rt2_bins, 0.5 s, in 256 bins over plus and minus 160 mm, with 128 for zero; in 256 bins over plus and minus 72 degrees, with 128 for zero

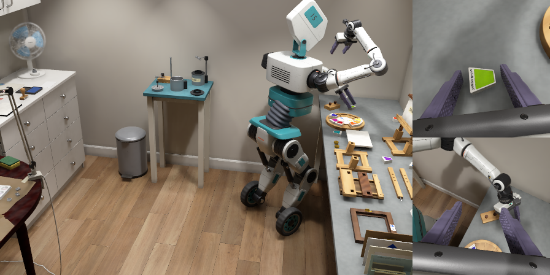R 337 -77 1202, 27 58 -77, 91 -42 0, 70. L 558 -82 793, 21 -64 -74, -95 -31 0, 70. Base. Camera -1853 -1883 1958, 49 74 -45, 84 -55 1

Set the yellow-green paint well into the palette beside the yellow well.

0 128 128 128 128 128 128 116 128 128 125 128 128 128 182 128 128 128
